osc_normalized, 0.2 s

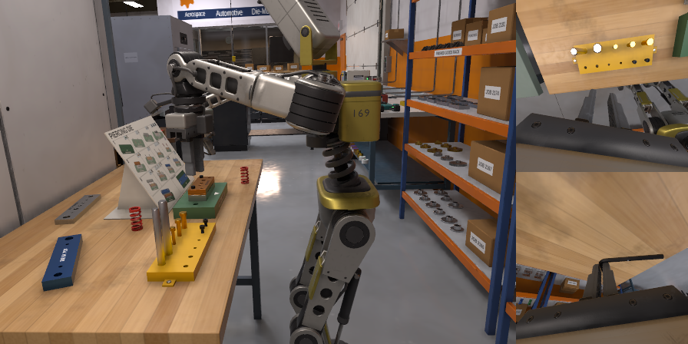R 464 -428 952, -31 -32 -89, 75 -66 -3, 5. L 334 385 1083, 0 0 -100, -34 -94 0, 23. Base. Camera 128 1194 1283, 8 -96 -25, -100 -8 -4

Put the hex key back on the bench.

[0.010, -0.096, -0.193, -0.089, 0.061, -0.015, 1.00, 0.000, 0.000, 0.000, 0.000, 0.000, 0.000, 0.59, 0.000, 0.000, 0.000]
